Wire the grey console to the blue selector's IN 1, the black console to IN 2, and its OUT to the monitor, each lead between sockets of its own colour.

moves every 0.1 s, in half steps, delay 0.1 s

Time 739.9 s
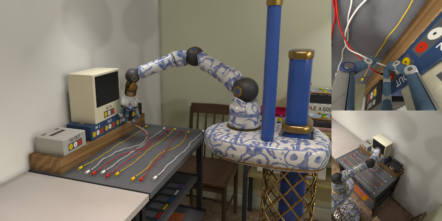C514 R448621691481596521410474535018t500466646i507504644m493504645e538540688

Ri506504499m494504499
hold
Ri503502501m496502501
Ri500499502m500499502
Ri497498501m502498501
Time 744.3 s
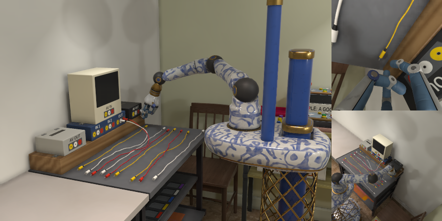C514 R471633744466593515414463536026t500529602i515509646m485509646e567554709

hold
hold
hold
hold
R493514497
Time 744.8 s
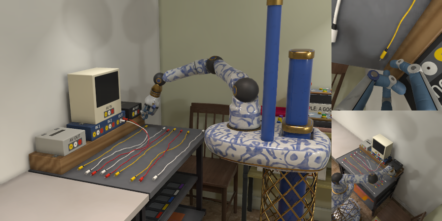C514 R471633744466593515414462536026t500528602i515509646m485509646e567554709

R487528495
R484534494e475510495
R489536495e474504494
R493532497e485506496
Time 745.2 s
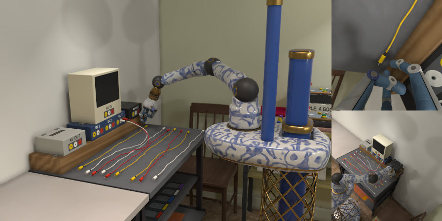C514 R469639743466593515414463536026t500529602i515509646m485509646e563556708

R501526497
R513516494
R525504490
R534498486500490500500
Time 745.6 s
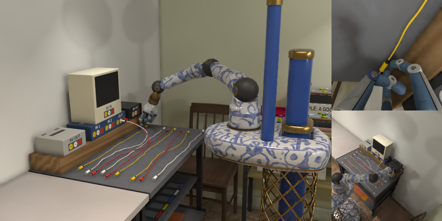C514 R470644742465593515414462536026t500529602i515509646m485509646e565556708

R539500483497478499500
R540500484498474501500
R540500484500472500500
R540500484499472498500i501499500e541496506
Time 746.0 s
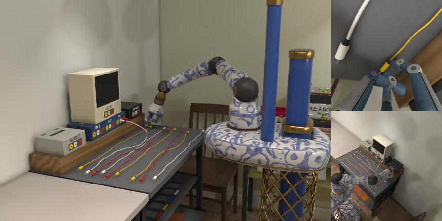C514 R478644738463592510410462522026t500529602i515509646m485509646e575555711

R536500485497472499500e533488502
R531500488498476501500i502499501
R526500489500482500500
R514500493499490498500i500500501
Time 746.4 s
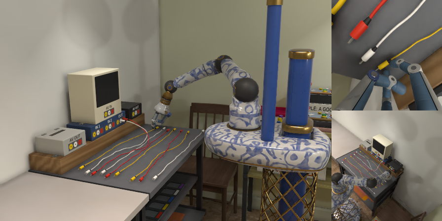C514 R486644735462593502408462504026t500529602i516509647m485509646e582554711

hold
Ri498499499
R500500500500500500500i498499498
Ri498498497
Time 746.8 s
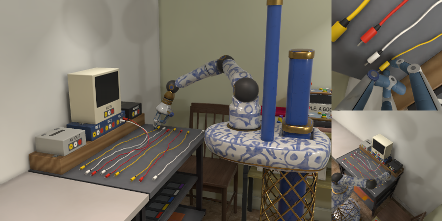C514 R487644735463593501407463502026t500528602i515509647m485509646e582554712

R501494502
R501472502
R500456500500502500500i501500501
R499466498499514496500i502501502
